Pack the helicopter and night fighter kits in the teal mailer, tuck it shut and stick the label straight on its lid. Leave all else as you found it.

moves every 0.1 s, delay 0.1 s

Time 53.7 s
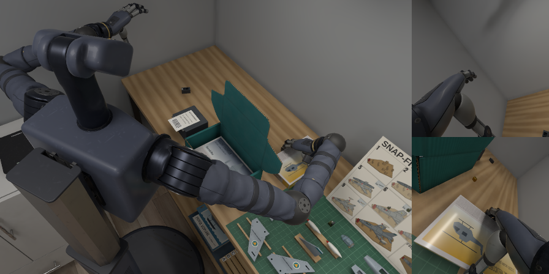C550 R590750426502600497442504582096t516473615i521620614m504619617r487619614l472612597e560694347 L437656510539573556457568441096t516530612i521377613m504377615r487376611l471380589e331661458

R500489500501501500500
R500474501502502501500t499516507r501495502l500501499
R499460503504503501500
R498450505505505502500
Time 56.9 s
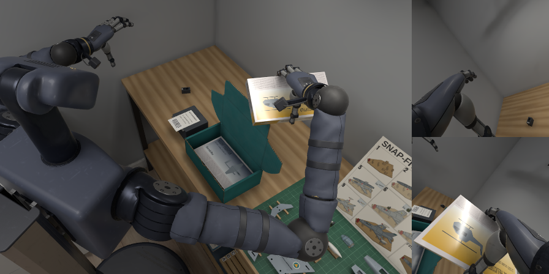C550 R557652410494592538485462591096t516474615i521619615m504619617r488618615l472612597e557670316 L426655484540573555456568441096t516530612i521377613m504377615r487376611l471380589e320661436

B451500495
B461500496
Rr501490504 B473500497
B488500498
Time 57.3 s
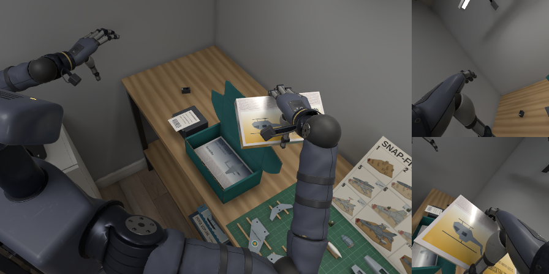C550 R548652390495592538487461591096t516474615i521619615m504619617r488618615l472612597e546670295 L418655466541573555456569442096t516530612i521377613m504377615r487376611l471380589e311661419

B498500492
B501500477
R502501501 B500500461
R501498495 L501498497 B500500454
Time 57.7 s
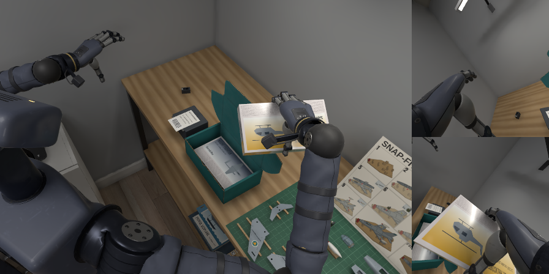C550 R551653384496593537491462592096t516474615i521619615m504618618r488618615l472612597e544670288 L425656466544573552453568444096t516530612i521377613m504377615r487376611l471380589e313661419

L501497495 B500500460
B500500475
L499502503
R498500505m501489503r501489504 L497502504
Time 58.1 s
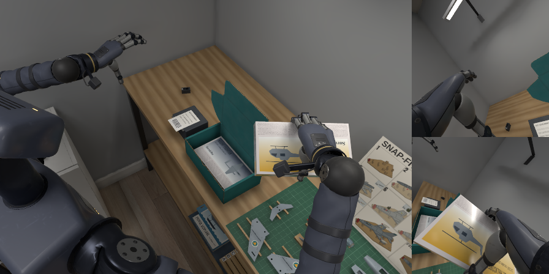C550 R558652366500592538501462592096t516474615i521619615m504618618r488618615l472612597e539670272 L441655461549573548447568450096t516530612i521377613m504377615r487376611l471380589e326661430

hold
R499499499
hold
hold
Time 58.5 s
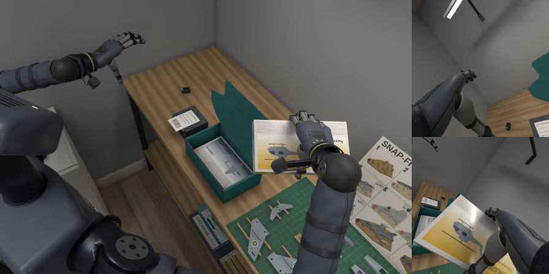C550 R557652368500592538500462592096t516473615i521619615m504618618r488618615l472612597e540670272 L440656462549573548447568449096t516530612i521377613m504377615r487376611l471380589e325661430

hold
hold
hold
hold
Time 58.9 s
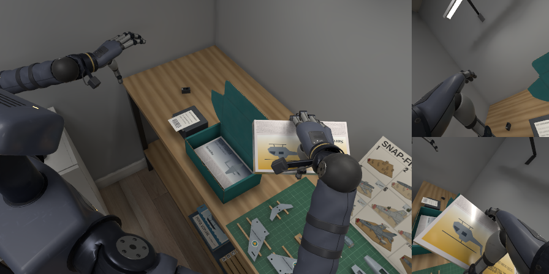C550 R557652368500592538500462592096t516473615i521619615m504618618r488618615l472612597e540670272 L440656462549573548447568449096t516530612i521377613m504377615r487376611l471380589e325661430

R496504503500502500500t495511504i501488505
R489510508500505500500
R480518514501510500500
R473525519501514500500
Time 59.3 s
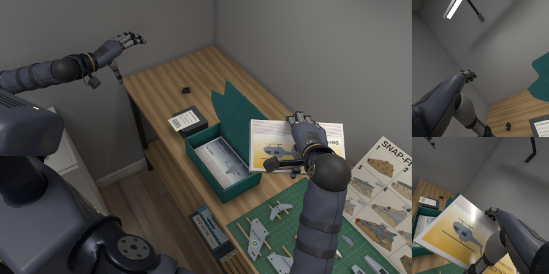C550 R554656371502592538506462592096t516474615i522619615m505618618r488618615l472612597e539671271 L440656462549573548447568449096t516530612i521377613m504377615r487376611l471380589e325661430

R469529522501515500500
R468530524501515500500
R468531525501516500500
R469531526501517499500
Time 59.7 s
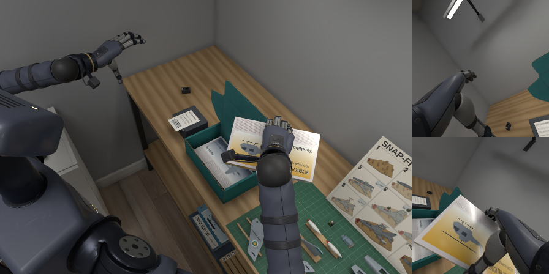C550 R541669380511592538527461588096t516474615i522619615m505618618r488618615l472612597e538675272 L440656462549573548447568449096t516530612i521377613m504377615r487376611l471380589e325661430

R470531526501517499500
R471531527501517499500
R472531528500516500500
R474531528500516500500
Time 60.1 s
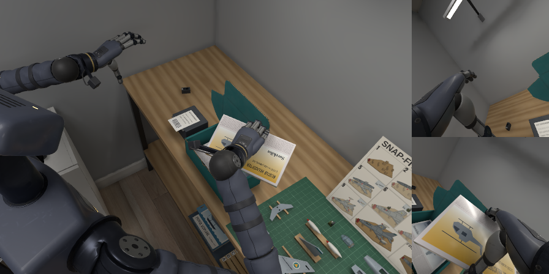C550 R528683392521591535548459578096t516474615i522619615m505618618r488618615l472612597e536688289 L440656462549573548447568449096t516530612i521377613m504377615r487376611l471380589e325661430

R476532530500517499500
R478533531499516499500
R481532533499515500500
R484532534499515501500
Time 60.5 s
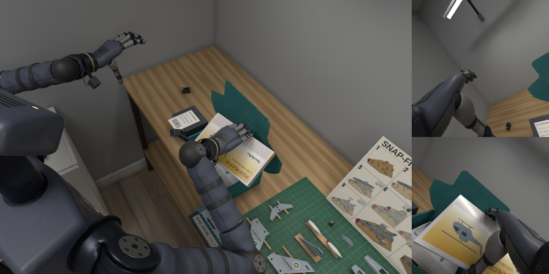C550 R518697405528592528566460564096t516474615i522619615m505618618r488618615l472612597e526700311 L440656462549573548447568449096t516530612i521377613m504377615r487376611l471380589e325661430

R488531535499513501500
R491529533499511501500
R495521525499509501500
R498513516499505500500
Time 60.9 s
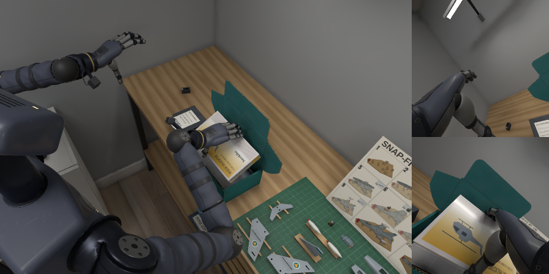C550 R513711420531593521577462551096t516474615i522619615m505618618r488618615l472612597e514706328 L440656462549573548447568449096t516530612i521377613m504377615r487376611l471380589e325661430

R500506507500502500500
hold
hold
hold
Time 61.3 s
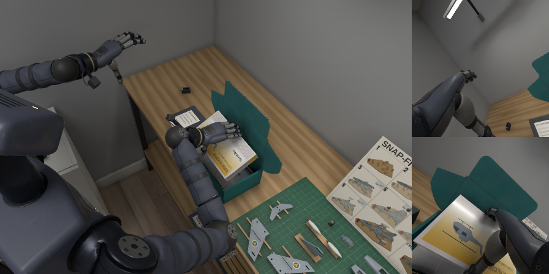C550 R513713422532593520579462548096t516474615i522619615m505618618r488618615l472612597e510706332 L440656462549573548447568449096t516530612i521377613m504377615r487376611l471380589e325661430

R503506500500500499500
R505514501501499498500e503502493
R507521501e503504490
R507524500501499499500e501506490
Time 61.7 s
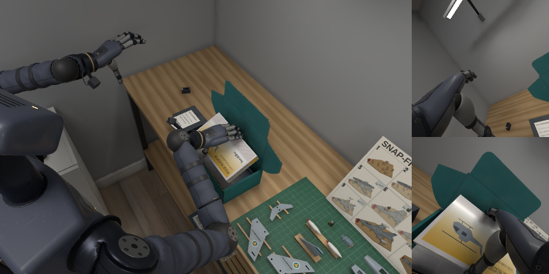C550 R515717423534592521578461549096t516474615i522619615m505618618r488618615l472612597e511707330 L439656462549573548447568449096t516530612i521377613m504377615r487376611l471380589e325661430

R504524500500500500500e498506493
R501522500498500502500i500489505m500489503r501488504
R500519501497500504500
R501517500497500505500
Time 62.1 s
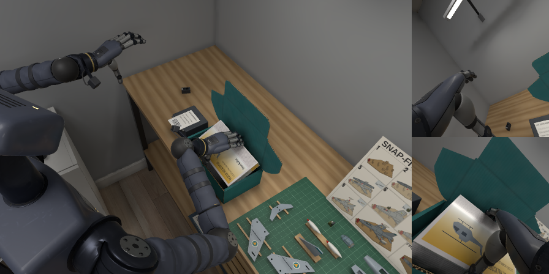C550 R516727423532593519579463549096t516474615i522619615m505618618r488618615l472612597e510709327 L440656462549573548447568449096t516530612i521377613m504377615r487376611l471380589e325661430

R501514500497500506500
R500512500497500506500
R500511500497500505500
R500510500497500505500
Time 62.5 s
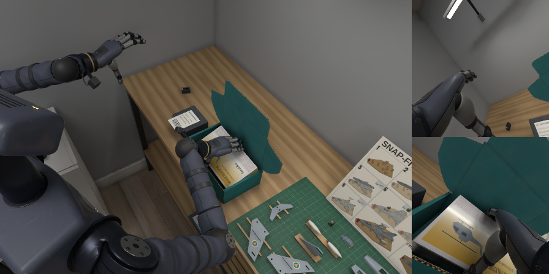C550 R516734423524596515581472551096t516474615i522619615m505618618r488618615l472612597e509710327 L440656462549573548447568449096t516530612i521377613m504377615r487376611l471380589e325661430

R500507500498500504500
R500504500499500502500
hold
hold
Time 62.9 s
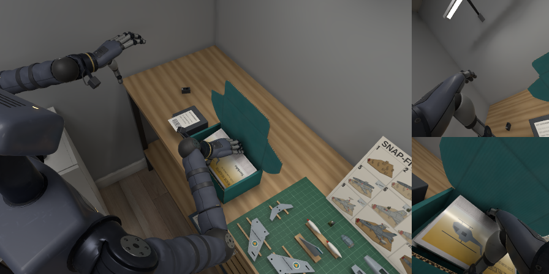C550 R516737423519597512583477552096t516474615i522619615m505618618r488618615l472612597e508711327 L440656462549573548447568449096t516530612i521377613m504377615r487376611l471380589e325661430

hold
Rt497505503i500494503m500495502r501494503 Lt499493504i500508506m500509506r500509506l501507506
Rt500499500i500500501m500500501r500500501l500501500 Lt499488507i500512508m500512508r500512508l501510509
Rt499498499i500501499m500501499r500501499l500501499 Li500513509m500512508r500512508l501510508
Rt498498498i500502498m500502498r500502498l500503498 Lt500493504m500505503r500510506l500509507
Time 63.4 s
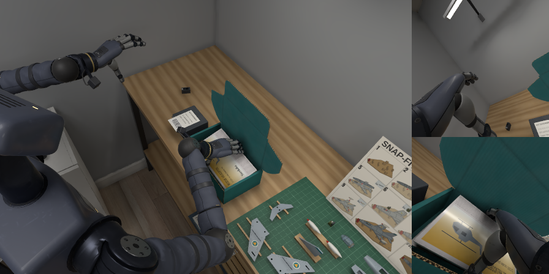C550 R516737423519597512583477552096t517472615i522621615m505620618r488619615l472612597e508711327 L440656462549573548447568449096t515522617i521386620m504386621r487385617l472388596e325661430

Rt497498498m500502497 Lt501496502i500507503m500505502r500505503l500505504
Rt499499499r500501499 Lt500496503m500504502r500503502l500504503
Rt501499499 Lt500498502i500502501m500501500
Rt501498499i500499501 Lt500495501i500502501m500504502
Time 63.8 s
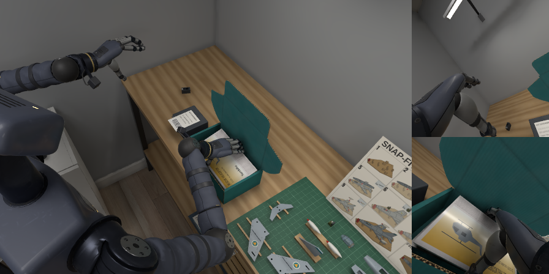C550 R516737423519597512583477551096t515471613i522622613m505621615r488621613l472614595e508711327 L440656462549573548447568449096t515516621i521398625m504393625r487392621l472395602e325661430

Ri500498501 Lt500499500i500496499m500501501r500501500
Rt501498498 Lt500498501
R500499500 L503502501498500499500t500499501
R500497500500500499500t501498498 L507505502495500498500t500499501
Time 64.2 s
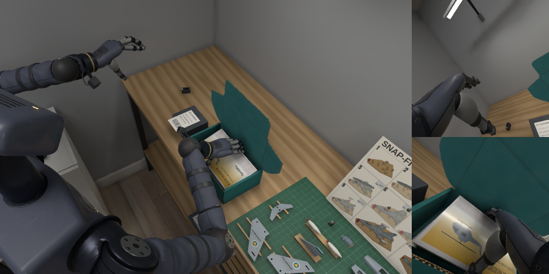C550 R516737423519597512583477552096t516471613i522621614m505621615r488621613l472614595e508711327 L440656462549573548448568449096t515514622i521396625m504394626r487393622l472396602e325661430

R500495499501500498500m500502499 L515511504491500495500
R500493499502500497500t499498498i499502499m499503499r499503497l499506494 L525517507485499492500
R500492500503501496500t498502501i499500500m499500500 L532522510480499491500
R499489500504501494500t498507504i499497502m500498501 L535525510479499490500
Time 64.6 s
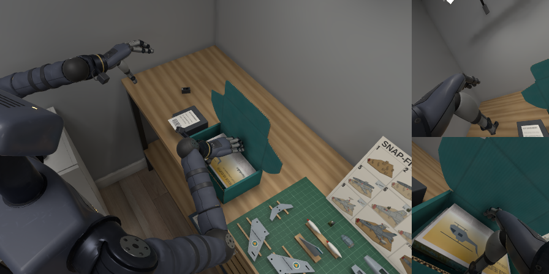C550 R516734423523596514582473551096t516470612i521622613m504623615r488622612l472616594e508711327 L448662464555576534454562437096t515513623i521396625m504394626r487393622l472396602e332665433

R498485499504500494500t499512507i500494503m500496501e505496500 L536525510479499489500
R498481497503499495500 L535525510478499489500
R498478496503499495500t500494497i500504498m500503499 L535526510478499489500
R498477494502499495500i500506497 L535527510479499489500
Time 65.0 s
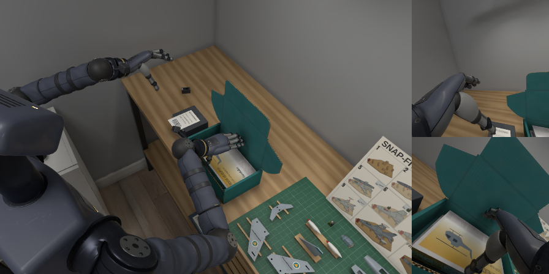C550 R516727422531593520579463549096t515481618i521616616m504619615r487624610l472617592e510710327 L465673468567573509463544418096t515513623i521396625m504394626r487393622l472396602e346676437

R495482489500498498500t500491495 L535526510479499489500
R490492480498496502500 L535526511478499489500e530518499
R487501473497494505500 L535526510478498489500e531516498
R487504472496493506500 L536526509479498489500
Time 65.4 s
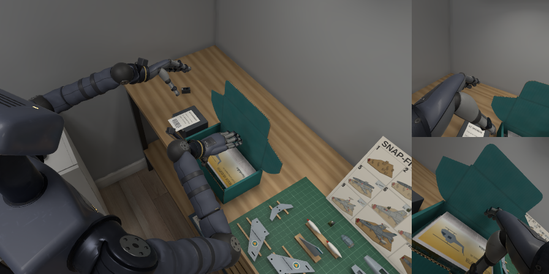C550 R512721416531593521576463553096t515471613i521622613m504624614r487624610l472617592e512709324 L481685472579561487470520407096t515513623i521396625m504394626r487393622l472396602e359685437

R489507473496494505500 L536527509479499489500
R491510474497494504500 L535527510479499489500
R492511477497494503500e507501476 L534527510479498490500
R493509481498496502500e506500481 L534526509479498490500
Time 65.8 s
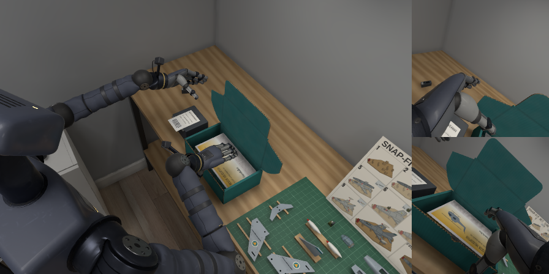C550 R507725404522596519573471562096t515470613i521622613m504624614r487624610l472618592e515712313 L497696475587540472472493404096t515513623i521396625m504394626r487393622l472396602e374692435

R495507485499497502500 L528521508483499491500
R496505488499497502500 L519514506489499494500
R497502493499498501500 L510507504494499497500
R498501497
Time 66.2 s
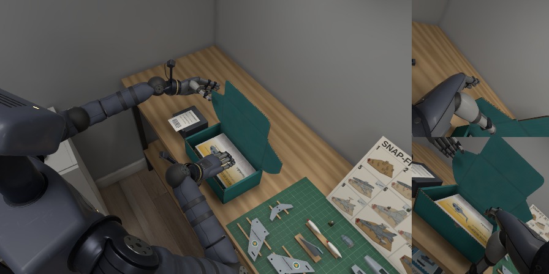C550 R505727398519596518570474566096t515470613i521622613m504624614r487624610l472618592e517712305 L508703478591523466471474408096t515513623i521396625m504394626r487393622l472396602e387695432

hold
hold
L500500500500500500500
hold
hold
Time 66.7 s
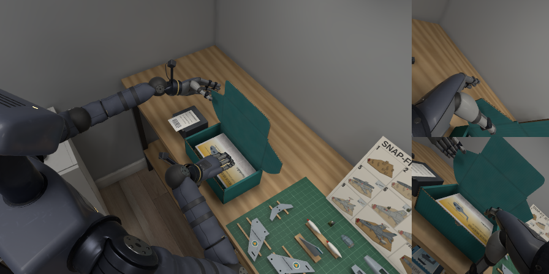C550 R505728398519597518570474566096t515470613i521622613m504624614r487624610l472618592e517712305 L508704478591522466472474408096t515513623i521396625m504394626r487393622l472396602e388695431

R500507500t500506504i500492506m500491506r500492506l500491507 L503500495
R500516500t500512507i500489508m500487508r500488508l500488510 L505500490
R500524499500499501500i500488508m500487508r500488508l500489508 L508500484
R500527498t500507504i500492505r500489506 L510500481
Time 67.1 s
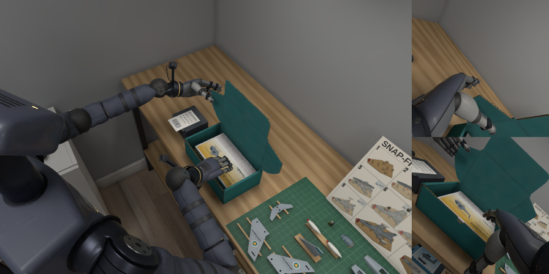C550 R505732398519597518570474567096t515478618i521614619m504614621r487615617l472607601e516713304 L510704476591522466472474408096t515513623i521396625m504394626r487393622l472396602e389695431

R500523499t500504502i500494504m500496503r500496503l500499501 L510499481
R500516500t500504502i500495502m500497502r500496502 L506500484
R500510500i500495502m500497502 L499500488
R500508499t500507501i500493502m500494501 L491499492
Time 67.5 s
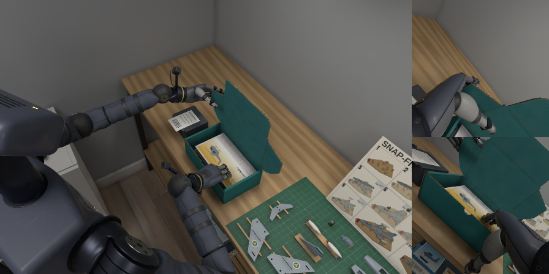C550 R505740397519597519570474567096t515485621i521605624m504609624r487608621l472605602e514715300 L513704468591522466472474408096t515513623i521396625m504394626r487393622l472395602e390698428

R500508499t501518503i500489503m500491502 L482499491
Rt501523503i500486504m500489502e502499501 L475500487e470509498
Rt500520502i500486503m500489502 L469501478e464513494
Rt500510501i500488503m500491502 L468502470e464517488
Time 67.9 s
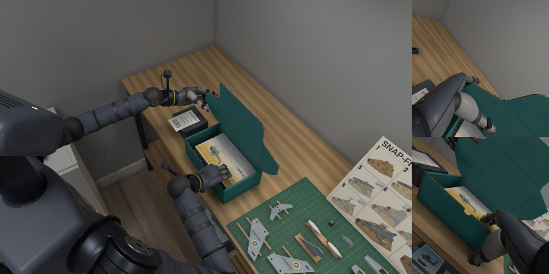C550 R506741398520596520569472566084t516505625i521602625m504607625r487607621l472605602e514715300 L504704463591522466472474408096t515513623i521395624m504394626r487393622l471395602e381702427

Rt500481499i500505499m500500501 L477501461l501501501e473519483
Ri500507498 L489500457e485519481
Ri501507498 L503499460500500500500e501518482
Rt500494498i501504499 L515499466e514515484
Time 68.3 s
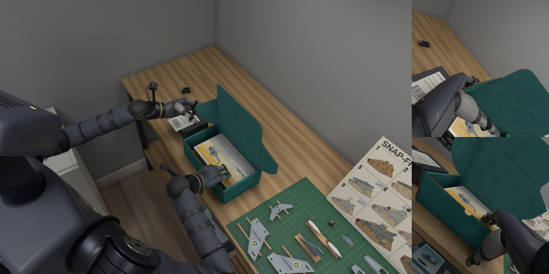C550 R505741397520596520569472566096t515492624i521606624m504609624r487607621l472605602e514714299 L495704446592522466472474407096t515512623i521395624m504392625r487391621l472396602e370710421

L524498471e523511487
Ri500499501m500496502 L528498476m500503500e528508489
Rm501495502 L532498483l500499500e531504492
Ri500498501m501494502 L535500490m500503500e533500494
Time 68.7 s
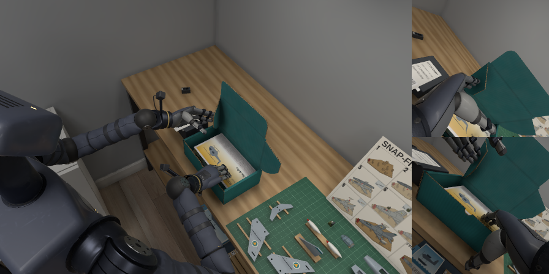C550 R505741397520596520569472566096t515488623i521608623m504610624r487607621l472605602e514715299 L504703435592522467473474407096t515512623i521394624m504393625r487393622l472396602e378715414

Ri500498501m501493502 L535501497i501501500e531496497
Rm500492502 L531502501m500500501
Rm500491502 L527502505m500499500
L522503507i501497499
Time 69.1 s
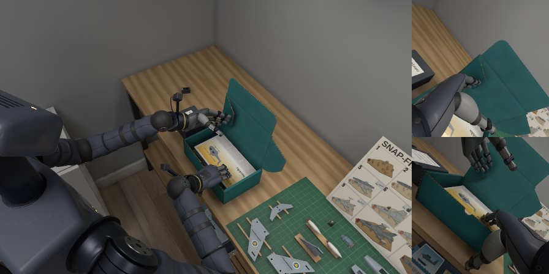C550 R505741397520596520569472566096t515488623i522607624m504610624r487607621l472605602e514715299 L518703433592522466472474408096t515513623i521398625m504394626r487393622l472397603e391714413

Ri499498501m500490503 L515503506i501495498
Rm500489503 L508503504i500494498
L500502501i500496498m500498500
Rm500488502 L491500498
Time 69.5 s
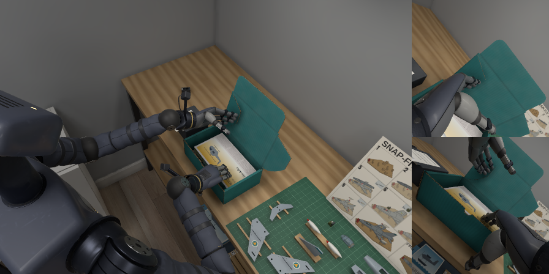C550 R505741398520596520569472566096t515488623i521606624m504610625r487607621l472605602e514715299 L523703435592522466472474408096t515513623i522397625m504395625r487393622l472397603e397712413

L478499496
Rm500487502 L467498495i499495498
L460498496i500493498e461507503
Rm500487502 L458498496e458504504
